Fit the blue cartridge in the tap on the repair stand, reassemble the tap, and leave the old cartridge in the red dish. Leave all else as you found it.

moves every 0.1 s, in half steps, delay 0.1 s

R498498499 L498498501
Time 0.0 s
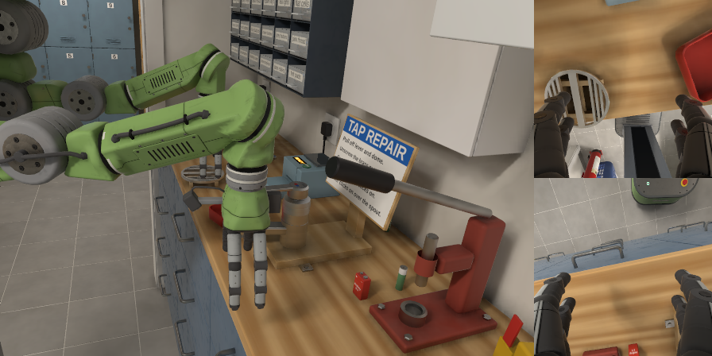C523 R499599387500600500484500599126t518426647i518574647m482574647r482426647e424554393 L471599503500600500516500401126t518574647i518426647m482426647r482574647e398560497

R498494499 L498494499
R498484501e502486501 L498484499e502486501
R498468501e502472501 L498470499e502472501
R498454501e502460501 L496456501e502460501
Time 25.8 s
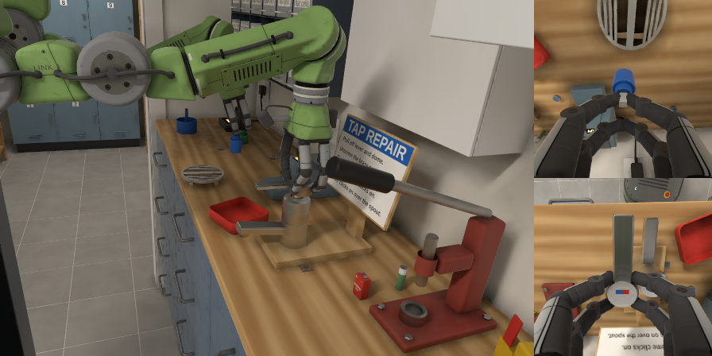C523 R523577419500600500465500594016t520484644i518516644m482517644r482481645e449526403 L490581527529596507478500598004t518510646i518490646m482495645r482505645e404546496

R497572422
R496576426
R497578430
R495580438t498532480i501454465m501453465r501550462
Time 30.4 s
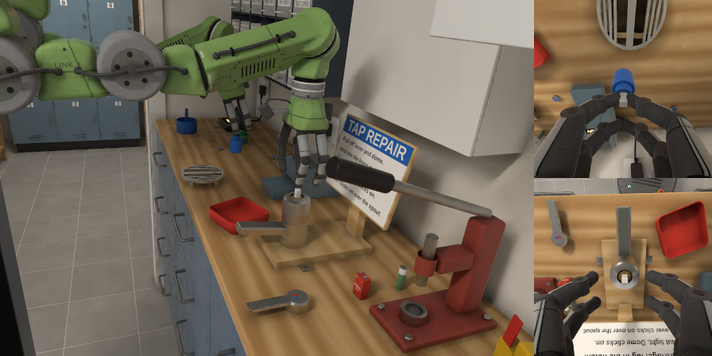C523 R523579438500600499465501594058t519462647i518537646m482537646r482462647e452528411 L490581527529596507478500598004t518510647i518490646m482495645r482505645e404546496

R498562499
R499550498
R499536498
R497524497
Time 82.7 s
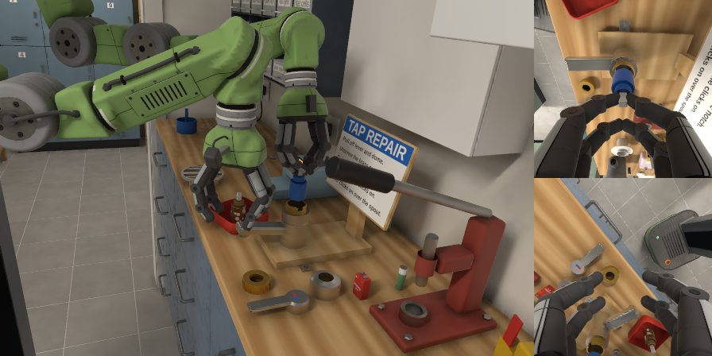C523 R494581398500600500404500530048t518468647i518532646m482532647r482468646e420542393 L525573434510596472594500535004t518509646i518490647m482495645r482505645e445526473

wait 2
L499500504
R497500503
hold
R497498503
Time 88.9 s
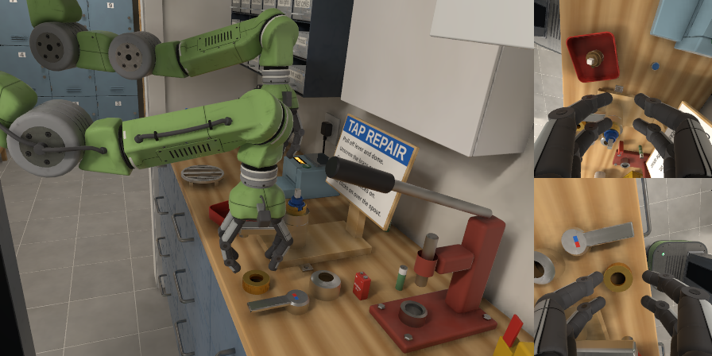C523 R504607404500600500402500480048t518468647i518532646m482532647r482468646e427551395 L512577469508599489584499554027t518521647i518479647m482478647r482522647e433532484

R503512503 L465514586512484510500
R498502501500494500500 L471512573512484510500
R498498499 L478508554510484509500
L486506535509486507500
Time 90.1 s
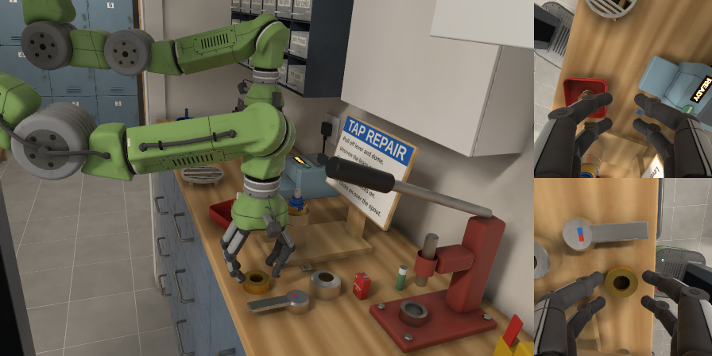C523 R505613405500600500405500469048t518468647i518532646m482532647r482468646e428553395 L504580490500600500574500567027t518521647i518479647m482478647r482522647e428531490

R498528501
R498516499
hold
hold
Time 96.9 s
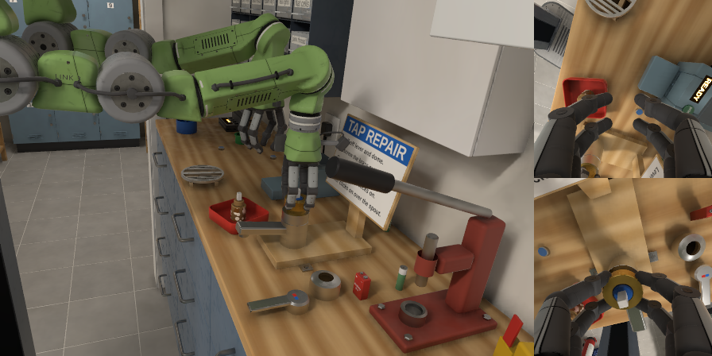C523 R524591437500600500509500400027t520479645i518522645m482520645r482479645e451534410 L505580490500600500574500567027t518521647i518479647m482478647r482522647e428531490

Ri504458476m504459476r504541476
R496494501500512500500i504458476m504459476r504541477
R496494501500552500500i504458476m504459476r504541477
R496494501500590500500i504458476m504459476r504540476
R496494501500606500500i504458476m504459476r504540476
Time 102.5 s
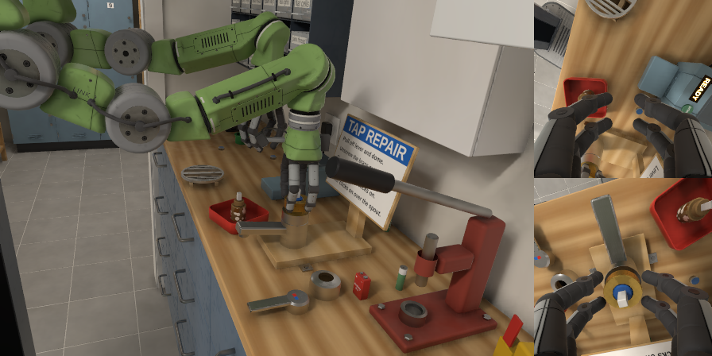C523 R523591437500600500469500595047t519468647i518532646m482532646r482469646e453546411 L505580490500600500574500567027t518521647i518479647m482478647r482522647e428530490

R498498499500390500500
R497498497500388500500
R496498499500388500500
R498498499500388500500
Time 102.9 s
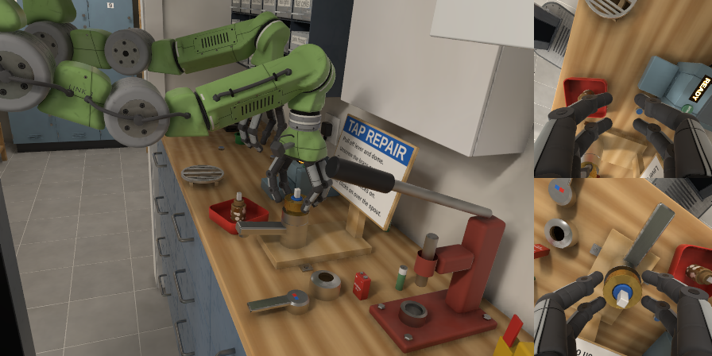C523 R523591437500600500415500553047t519468647i518532646m482532646r482469646e452544411 L505580490500600500574500567027t518521647i518479647m482478647r482522647e428530490

R498500499500390500500
R498498499500390500500
R496498499500388500500
R496498499501388498500
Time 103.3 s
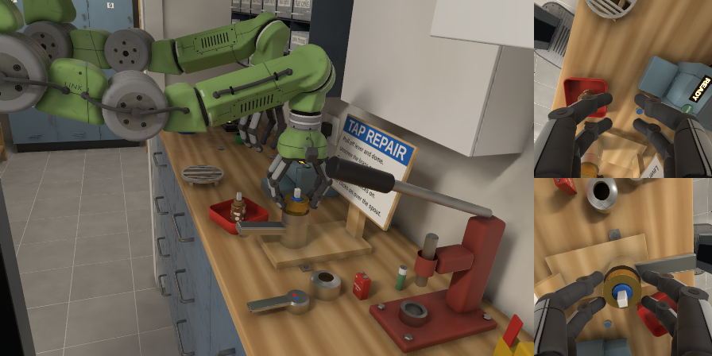C523 R524591437500600500406500466047t519468647i518532646m482532646r482469646e452540411 L505580490500600500574500567027t518521647i518479647m482478647r482522647e428530490

R496498499500388500500
R498498499500390500500
R498498499500390500500
R498500499500390500500
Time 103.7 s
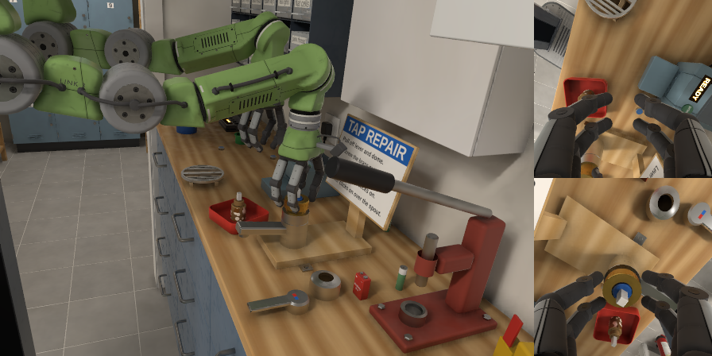C523 R523591437500600500459500409047t519468647i518532646m482532646r482469646e451537410 L505580490500600500574500567027t518521647i518479647m482478647r482522647e428530490

R498498499500388500500
R498498499500388500500
R498498499500396500500
R496498499500434500500
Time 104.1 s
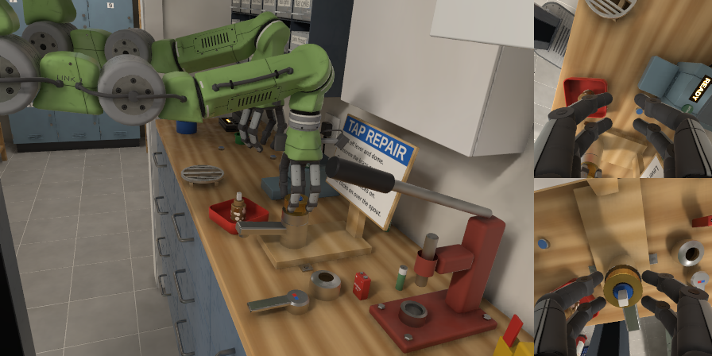C523 R524591437500600500537500407047t519468647i518532646m482532646r482469646e451534410 L505580490500600500574500567027t518521647i518479647m482478647r482522647e428530490

R498498499500474500500
hold
R498498499
Rt500503500i500497500m500498500r500502500
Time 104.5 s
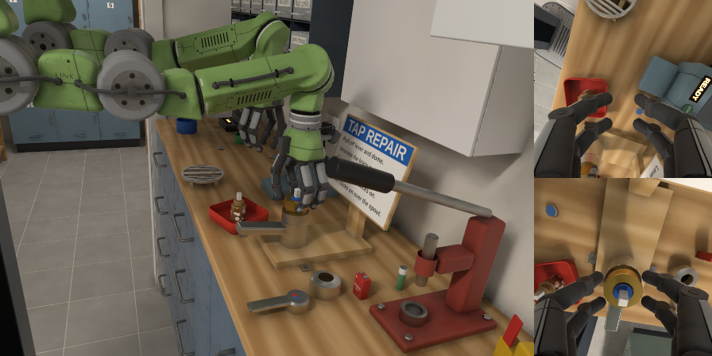C523 R524591437500600499555500416047t519468647i518532646m482532646r482469646e451533410 L505580490500600500574500567027t518521647i518479647m482478647r482522647e428530490

Rt500509500i500492500m500492500r500508500
Rt500502500i500499500m500499500r500501500
Rt500511497i500483496m500483496r500517496
Rt500525490i500464484m500464485r500535485
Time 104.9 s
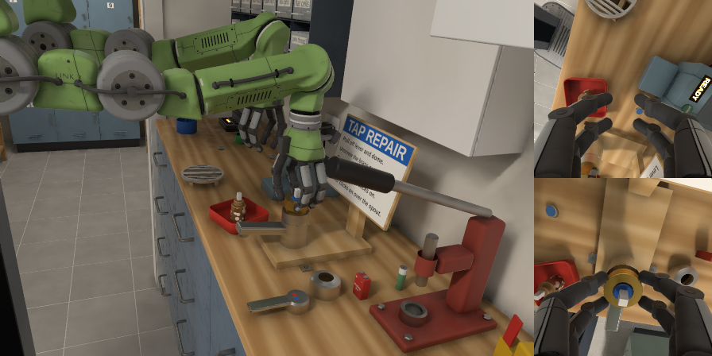C523 R523591437500600499555500416038t519474647i518527646m482528646r482473646e451533410 L505580490500600500574500567027t518521647i518479647m482478647r482522647e428530490

Rt500531486i500457478m500459479r500541479
R498498499501508498500t499528487m500464482r500537481
R498496501501544498500
R498496501500586500500t498528486i500458477m500463480r500538479
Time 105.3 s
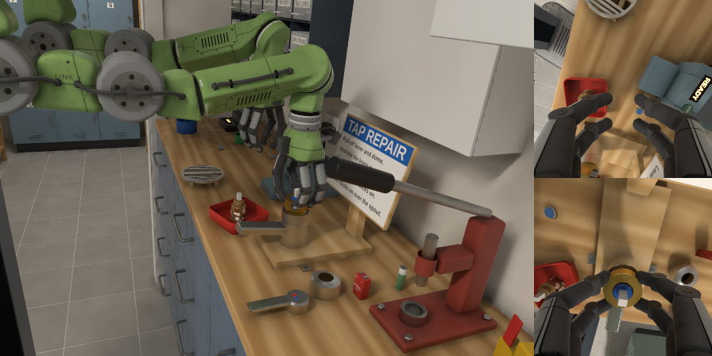C523 R523591437500600500544499410028t520479645i518523645m482520645r482479645e451534410 L505580490500600500574500567027t518521647i518479647m482478647r482522647e428530490

R498498501500608500500t498531484i500455473m500459476r500542475
R498498501500612500500t498534481i500451468m500456472r500546471
R498496501501612498500t498535479i500450465m500454469r500547468
R498498499501614498500t498535480i500450466r500547469
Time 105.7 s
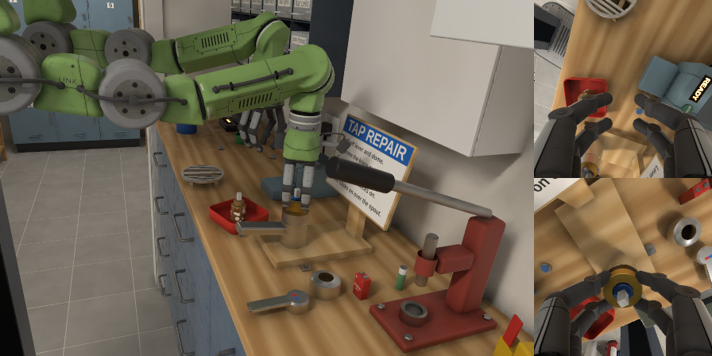C523 R523591437499600500477500403028t520479645i518523645m482520644r482480645e451537410 L505580490500600500574500567027t518521647i518479647m482478647r482522647e428530490

R498496499500614500500i500450467
R498496499500612500500t498535480i500449466r500547468e506506502
R498496499501612498500
R498496499499612498500
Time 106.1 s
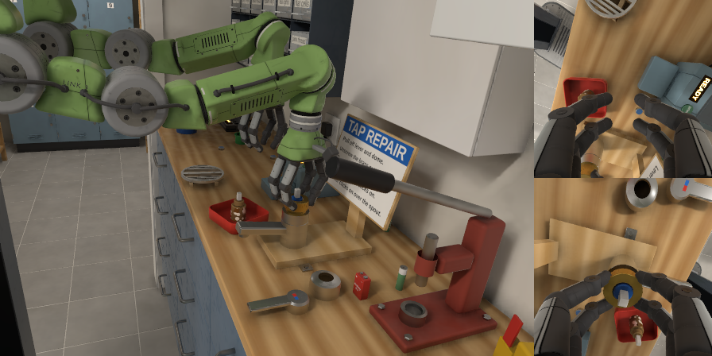C523 R524591438499600500413500450027t520479645i518523645m482520644r482479645e452540410 L505580490500600500574500567027t518521647i518479647m482478647r482522647e428530490

R498496499500612500500
R498496499500614500500i501450466
R498496499500614500500
R498496499500614500500
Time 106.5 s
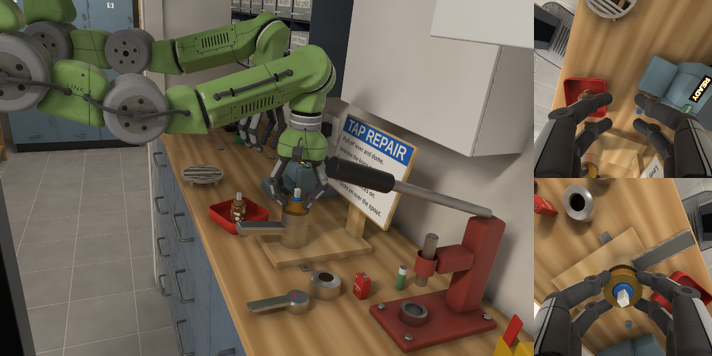C523 R524591438500600501404500529027t520479645i518523645m482520644r482479645e452542411 L505580490500600500574500567027t518521647i518479647m482478647r482522647e428530490

R498496499500612500500
R496496499498612499500
R496496499500612500500
R497498497500614500500
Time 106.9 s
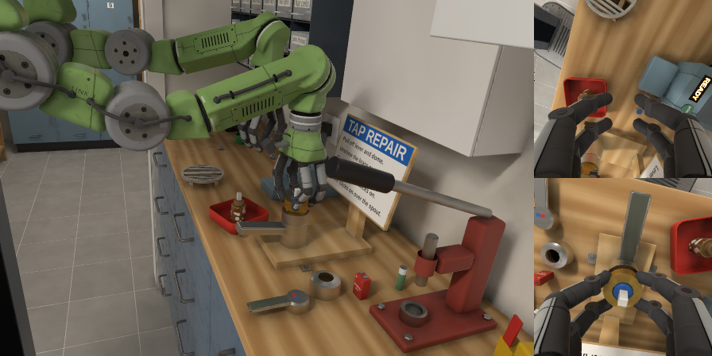C523 R524591438501600501464500593027t520479645i518522645m482520644r482479645e453546411 L505580490500600500574500567027t518521647i518479647m482478647r482522647e428530490

R496496499500614500500
R496496499500612500500
R496496499500612500500
R496496499500614500500
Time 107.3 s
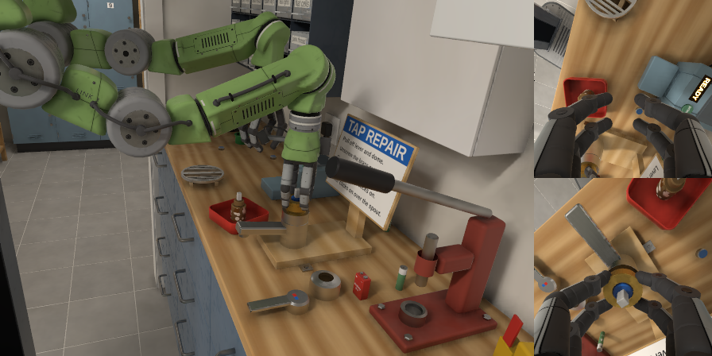C523 R524591437501600500543500590027t520479645i518522645m482520644r482479645e453548411 L505580490500600500574500567027t518521647i518479647m482478647r482522647e428530490

R496496499502612501500
R496496499502612501500i501450466m501454469r501547468
R496496499500612500500i501450467m501454470r501547469
R496496501500606500500i501450467m501454470r501547469
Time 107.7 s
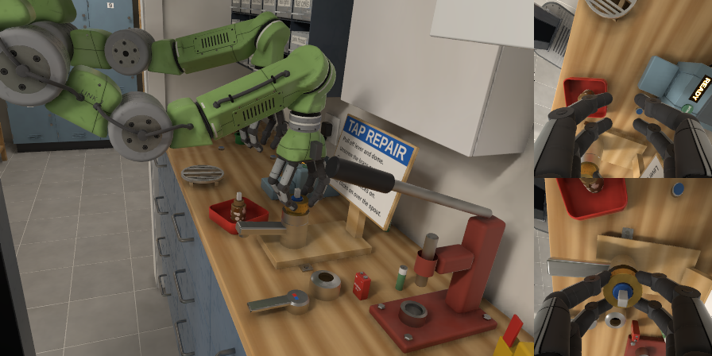C523 R524591437501600500595499531027t520479645i518523645m482520644r482479645e454550411 L505580490500600500574500567027t518521647i518479647m482478647r482522647e428530490

R496496501502568501500i501450467m501454470r501547469
R496496499502528501500i501450467m501454470r501547469
Rt497534481i501450467m501454470r501547469
Rt497532483i502453470m502457473r502544472
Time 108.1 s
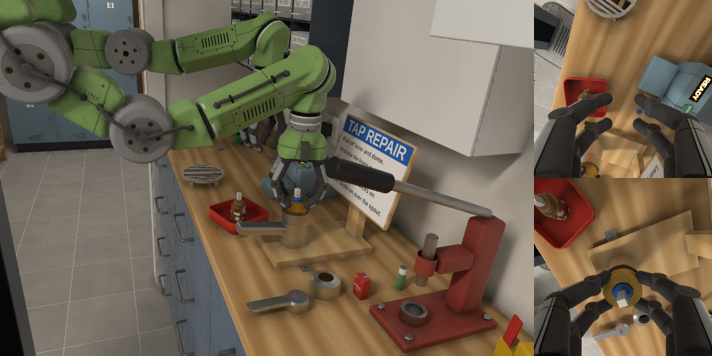C523 R524591437500600500600500501027t520479645i518523645m482520644r482480645e454551411 L505580490500600500574500567027t518521647i518479647m482478647r482522647e428530490

Rt498527487i502459477m502463480r502538479
Rt498524489i502462480m502466483r502535482
Rt499513495i501479492m501482493r501519493
Rt500501500i500499500m500499500r500501500
Rt500499500i500501500m500501500r500499500
Rt500499500m500501500r500499500
Rt500499500i500500499m500501500r500499500
Rt500498500i500501500m500501500r500498500
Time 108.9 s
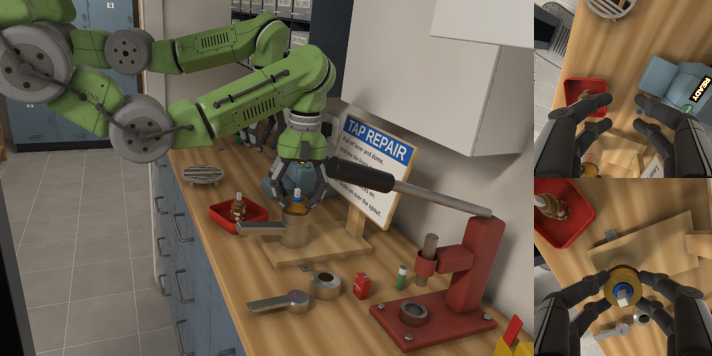C523 R524591437500600500600500501034t520476646i518526646m482524645r482477645e454551411 L505580490500600500574500567027t518521647i518479647m482478647r482522647e428530490

Rt499494500i500505500m500506500r500493500
Rt498492501i500506501m500508501r500492501
Rt499495501m500508501
Ri500502501m500504501r500497501
R498500499500476500500m500501500
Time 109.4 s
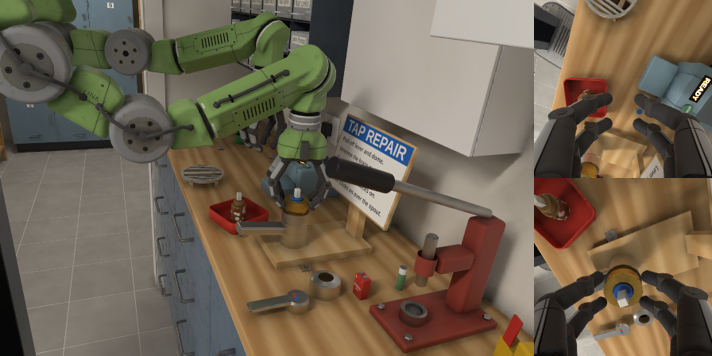C523 R524591437500600500600500501047t519469646i518532647m482531646r482469646e454551411 L505580490500600500574500567027t518521647i518479647m482478647r482522647e428530490

R498500501500432500500
R498500501500400500500
R498498501500390500500
R498500499500388500500
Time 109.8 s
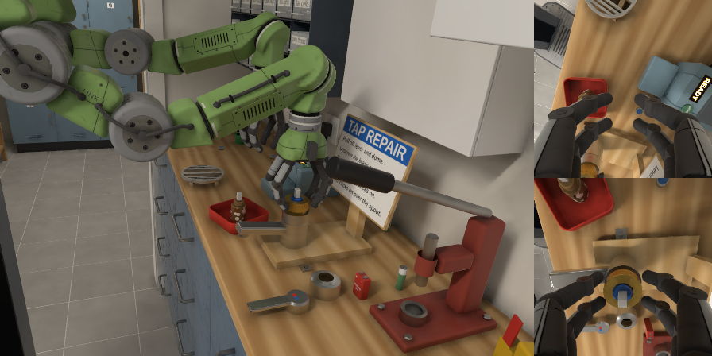C523 R524591437500600500587500550047t519469647i518532647m482532646r482468647e454549411 L505580490500600500574500567027t518521647i518479647m482478647r482522647e428530490

R498498499500388500500
R496498499500386500500
R496498499500386500500
R498498499500388500500
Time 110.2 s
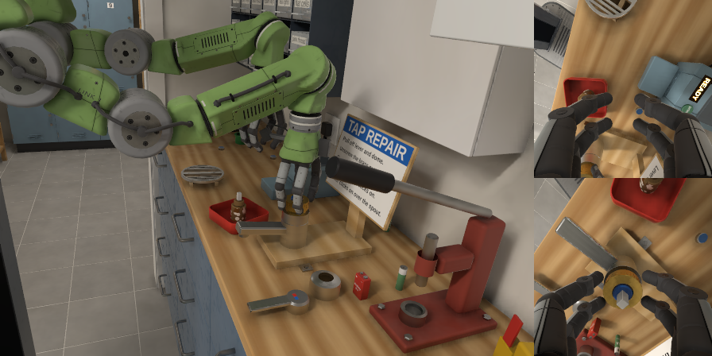C523 R524591437500600500523500597047t519469647i518532647m482532646r482468647e453548411 L505580490500600500574500567027t518521647i518479647m482478647r482522647e428530490

R498498499500388500500
R498498499500388500500
R496498499501388498500e498482499
R496500499501388498500
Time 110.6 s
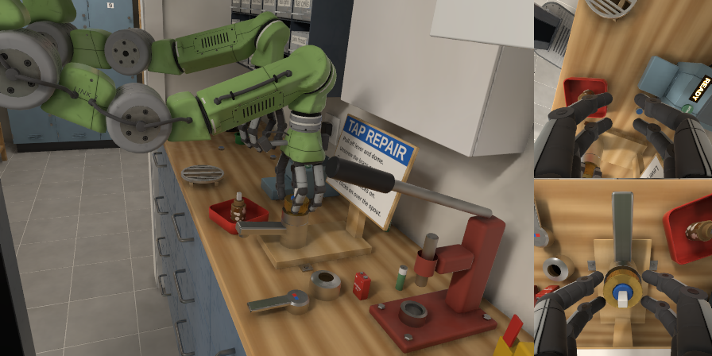C523 R524591437500600500445500584047t519469647i518532647m482532646r482468647e453545411 L505580490500600500574500567027t518521647i518479647m482478647r482522647e428530490

R498498499498388499500
R498498499498388499500
R498498499500388500500
R496500499500388500500
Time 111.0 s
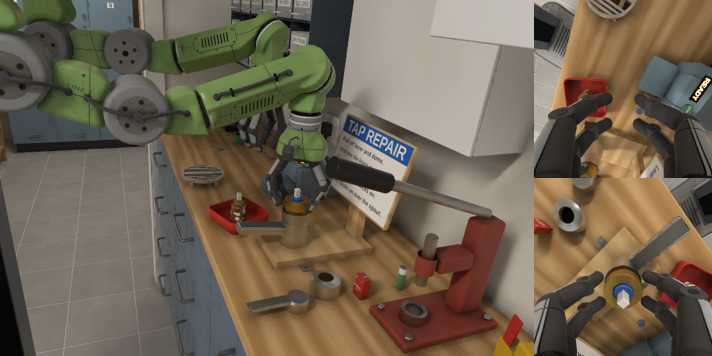C523 R524591437500600500402500519047t519469647i518532647m482532646r482468647e452542411 L505580490500600500574500567027t518521647i518479647m482478647r482522647e428530490

R498498499500388500500
R498498499500388500500
R496498499500388500500
R496498499500388500500
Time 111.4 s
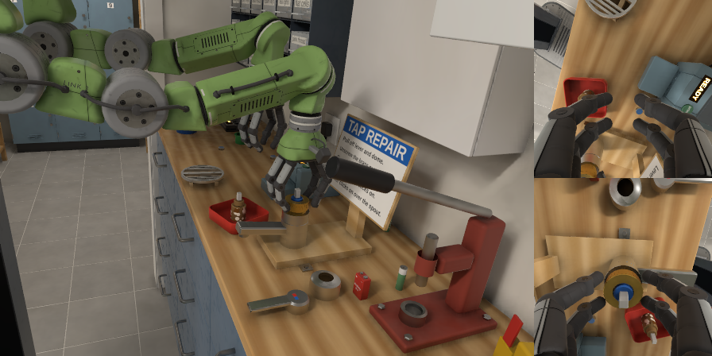C523 R524591437500600500419500442047t519469647i518532647m482532646r482468647e452539410 L505580490500600500574500567027t518521647i518479647m482478647r482522647e428530490

R498498499500388500500
R498498499501388498500
R498498499500388500500
R498498499500388500500
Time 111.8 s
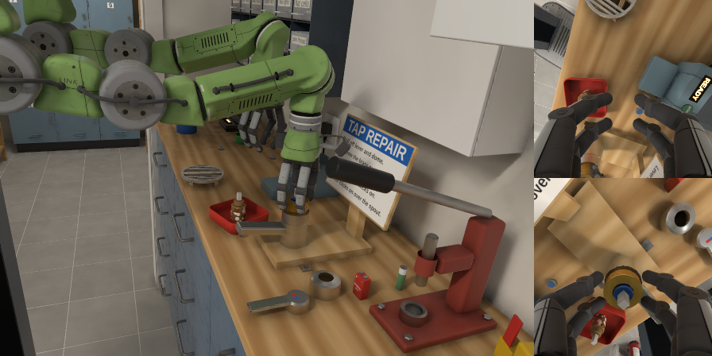C523 R524591437500600500476500403047t519469647i518532647m482532646r482468647e451537410 L505580490500600500574500567027t518521647i518479647m482478647r482522647e428530490

R498498499500388500500
R496500499500412500500
R498498499500454500500
hold
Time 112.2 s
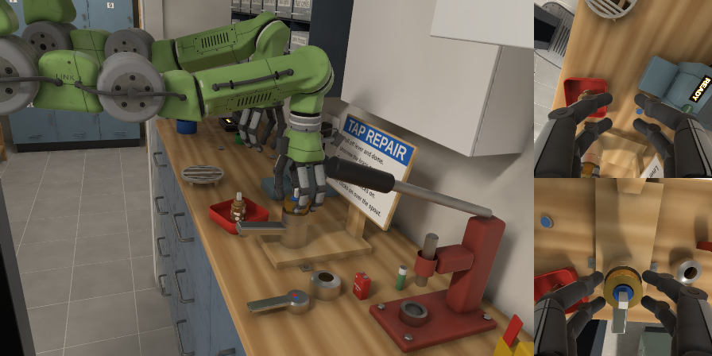C523 R524591437500600500549500413047t519469647i518532647m482532646r482468647e451534410 L505580490500600500574500567027t518521647i518479647m482478647r482522647e428530490

hold
hold
Rt500506500i500494499m500495500r500506500
Rt500510500i500489499m500489500r500511500
